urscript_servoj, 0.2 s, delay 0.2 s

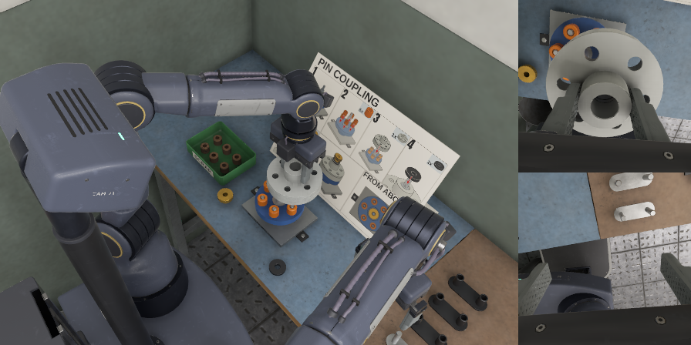R joints -10 -2 5 98 -19 89 17, 351 -230 277, 0 0 -100, 0 -100 0, 110. L joints -59 23 -42 92 -4 77 30, 416 98 223, 0 0 -100, 17 -99 0, 47. Torso joints 487. Base. Camera -32 -420 1133, 34 49 -80, 82 -57 0
servoj([-0.1768, -0.0277, 0.0906, 1.7093, -0.3335, 1.5576, 0.2884]) # right
rq_move(0) # right
servoj([-1.0280, 0.4029, -0.7301, 1.6113, -0.0640, 1.3353, 0.5150]) # left
rq_move(145) # left
set_torso([0.487])
set_base([0.000, 0.000, 0.0000])

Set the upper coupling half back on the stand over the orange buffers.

servoj([-0.1766, -0.0276, 0.0904, 1.7102, -0.3343, 1.5564, 0.2884]) # right
servoj([-0.9862, 0.3462, -0.7640, 1.7161, -0.1022, 1.2569, 0.5102]) # left
rq_move(177) # left
set_base([0.000, 0.000, -0.0003])
